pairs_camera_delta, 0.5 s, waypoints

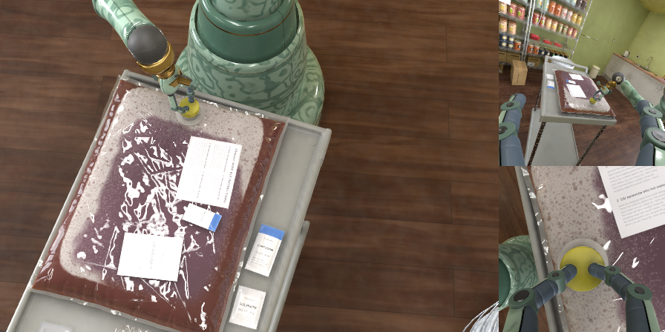R -116 -119 1373, 34 52 79, -45 82 -35, 8, tips 0 -9 95, 0 10 95. L 296 -483 1230, -58 78 -25, -79 -61 -9, 83, tips 0 50 96, 0 -49 97. Camera 2097, 0 -39 -92

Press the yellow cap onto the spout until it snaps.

R: position x=+1 y=+3 z=+11 rotation rx=+0.4 ry=-0.2 rz=+0.1 grip=-8 thumb thumb_x=+0 thumb_y=+14 thumb_z=-6 index index_x=+0 index_y=-20 index_z=-10 | L: position x=+0 y=+0 z=+0 rotation rx=+0.0 ry=+0.1 rz=+0.0
